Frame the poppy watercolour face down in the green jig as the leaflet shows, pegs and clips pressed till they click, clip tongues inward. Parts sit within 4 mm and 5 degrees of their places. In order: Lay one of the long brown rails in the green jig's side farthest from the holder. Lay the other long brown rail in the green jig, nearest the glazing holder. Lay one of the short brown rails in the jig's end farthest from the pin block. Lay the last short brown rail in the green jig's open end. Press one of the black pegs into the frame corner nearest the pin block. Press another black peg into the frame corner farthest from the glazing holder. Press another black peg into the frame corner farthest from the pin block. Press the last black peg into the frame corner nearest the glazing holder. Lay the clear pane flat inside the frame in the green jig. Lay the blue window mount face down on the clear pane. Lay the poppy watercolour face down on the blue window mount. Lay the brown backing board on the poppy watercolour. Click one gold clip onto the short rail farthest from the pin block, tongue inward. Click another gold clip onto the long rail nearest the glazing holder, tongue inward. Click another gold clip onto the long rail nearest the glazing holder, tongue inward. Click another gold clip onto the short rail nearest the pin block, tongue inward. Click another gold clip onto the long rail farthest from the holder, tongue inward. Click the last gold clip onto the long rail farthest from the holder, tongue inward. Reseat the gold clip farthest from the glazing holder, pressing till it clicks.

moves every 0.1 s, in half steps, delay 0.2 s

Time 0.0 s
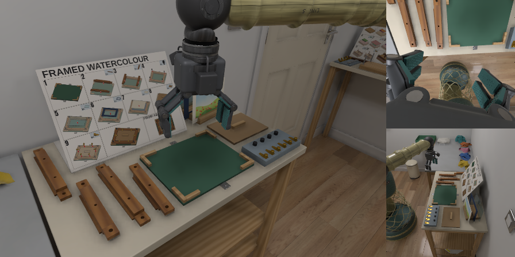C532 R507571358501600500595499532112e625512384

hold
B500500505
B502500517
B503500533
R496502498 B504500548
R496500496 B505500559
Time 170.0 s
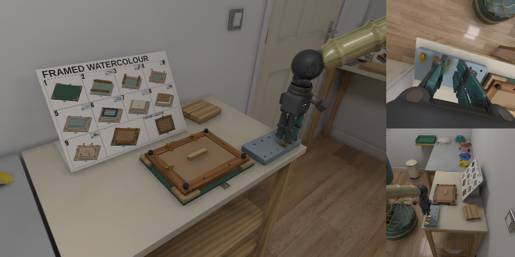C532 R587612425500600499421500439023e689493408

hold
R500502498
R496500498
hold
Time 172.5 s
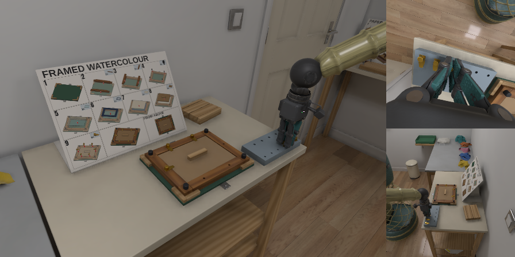C532 R587616426500600500421500438006e688495409

R415482498500428500500
R407494499500420500500
R405498497502418500500
R403498496502418500500
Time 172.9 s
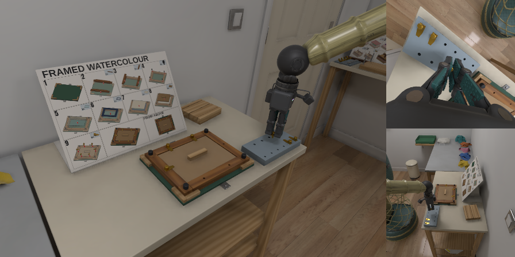C532 R571609425501600500461500408005e673490412

R405498495500418502500
R407500495500418502500
R415502496500426502500
R423504498500436502500
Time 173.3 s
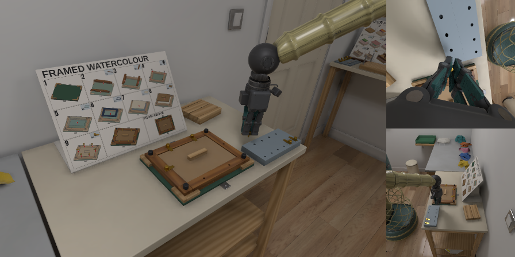C532 R553609424501600500515500401005e658490415

R440508498500448502500
R456512498500460500500
R476514500500478500500
R492516499500492502500
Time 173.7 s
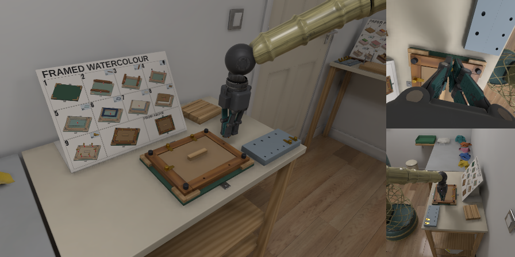C532 R537610424501600500557499418005e643494418

R500512500
R502508500
hold
hold
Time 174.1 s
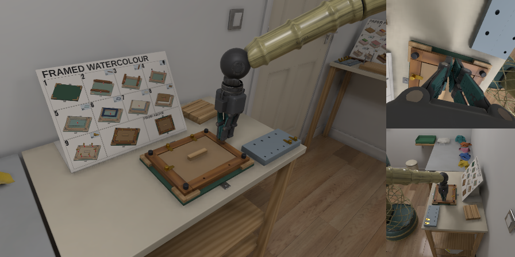C532 R535613424500600500562500422005e640496418

R502500500
hold
hold
hold
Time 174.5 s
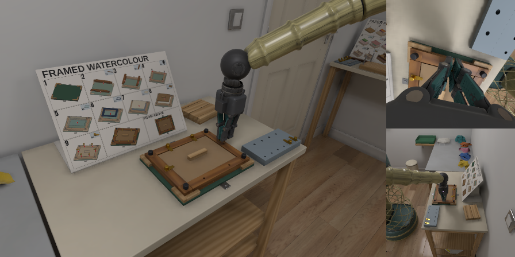C532 R535614424500600500562500422005e640496418

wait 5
R496498498
hold
R498500498
hold
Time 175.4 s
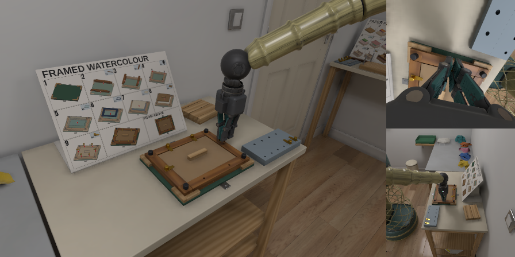C532 R535614424500600500562500422005e640496418

hold
R500506496502500498500
R501510492
R499512494
R500514498
